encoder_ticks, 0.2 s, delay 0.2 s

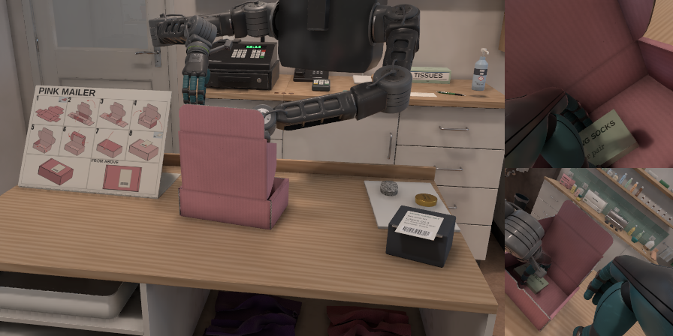R joints 76 60 -76 121 56 -59 42, 541 -162 241, 13 5 -99, 90 41 14, 40, tips 15 19 124, 21 74 125, 4 75 125, -13 75 121. L joints 63 15 -84 70 29 -68 77, 649 36 21, 0 0 -100, -98 -19 0, 58, tips 15 -10 124, 21 -82 126, 4 -82 125, -12 -82 121. Torso joints 418. Base. Camera 1666 606 547, -83 -45 -34, -47 88 0
2912,2733,1182,3421,2690,1378,2523,40,15,19,124,21,74,125,4,75,125,-13,75,121,2765,2214,1093,2842,2383,1271,2924,58,15,-10,124,21,-82,126,4,-82,125,-12,-82,121,418,0,0,2048

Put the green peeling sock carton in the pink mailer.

2911,2733,1181,3421,2690,1378,2523,41,16,19,124,21,74,125,3,75,125,-13,75,121,2768,2214,1090,2844,2385,1270,2925,69,15,-4,124,21,-89,126,4,-89,126,-12,-88,121,418,0,0,2048
